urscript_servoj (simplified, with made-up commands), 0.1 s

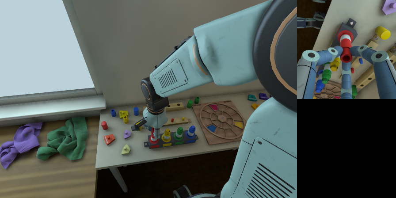R joints -1 -1 133 -1 37 22, 309 3 124, 2 -1 -100, 94 -33 2, 15, tips 0 -16 146, 13 8 146, -13 7 146. Torso joints 234. Base. Camera 44 173 661, 59 -32 -74, -47 -88 0
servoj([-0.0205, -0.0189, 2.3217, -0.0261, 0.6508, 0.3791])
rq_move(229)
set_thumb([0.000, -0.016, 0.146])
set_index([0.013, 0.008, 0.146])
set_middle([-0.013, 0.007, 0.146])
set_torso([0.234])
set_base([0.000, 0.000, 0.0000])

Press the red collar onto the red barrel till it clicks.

servoj([-0.0215, -0.0230, 2.3212, -0.0263, 0.6561, 0.3800])
rq_move(234)
set_thumb([0.000, -0.017, 0.146])
set_middle([-0.014, 0.007, 0.146])
set_base([0.000, 0.000, -0.0001])
